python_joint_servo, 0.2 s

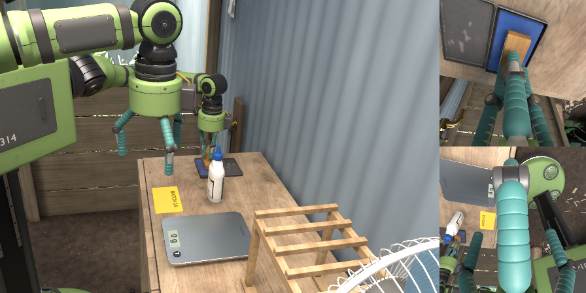R joints 123 6 -101 67 -57 97 -120, 485 10 323, 0 0 -100, 0 -100 0, 102. L joints -42 69 47 113 77 -99 7, 301 495 66, 0 0 -100, 0 -100 0, 15. Torso joints 681. Camera 851 -430 643, -43 78 -46, 85 52 7
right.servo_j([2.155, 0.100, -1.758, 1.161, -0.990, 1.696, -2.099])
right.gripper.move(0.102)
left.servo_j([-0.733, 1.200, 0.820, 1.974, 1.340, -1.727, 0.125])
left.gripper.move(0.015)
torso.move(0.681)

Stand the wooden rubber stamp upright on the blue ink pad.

right.servo_j([2.154, 0.099, -1.759, 1.159, -0.990, 1.697, -2.100])
left.servo_j([-0.736, 1.199, 0.809, 1.966, 1.331, -1.712, 0.119])
left.gripper.move(0.010)
